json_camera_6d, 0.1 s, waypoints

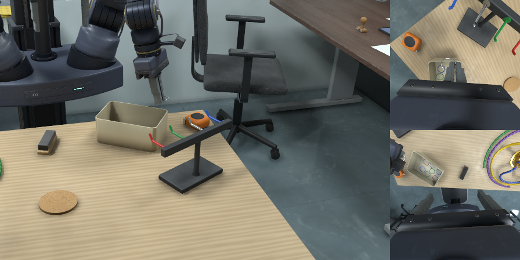R -334 -265 1345, -5 87 48, -89 18 -42, 110. L -96 -86 1432, 17 90 39, -33 43 -84, 5. Camera 782, 5 -87 -48
{"right": {"position": [-0.334, -0.265, 1.345], "rotation": [0.450, 0.454, -0.769, -0.892, 0.177, -0.417], "gripper": 0.110}, "left": {"position": [-0.096, -0.086, 1.432], "rotation": [0.928, -0.017, -0.373, -0.330, 0.429, -0.841], "gripper": 0.005}}

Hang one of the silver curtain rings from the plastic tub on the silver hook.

{"right": {"position": [-0.334, -0.265, 1.345], "rotation": [0.450, 0.453, -0.770, -0.892, 0.177, -0.417], "gripper": 0.110}, "left": {"position": [-0.083, -0.088, 1.412], "rotation": [0.835, -0.161, -0.527, -0.424, 0.422, -0.801], "gripper": 0.000}}
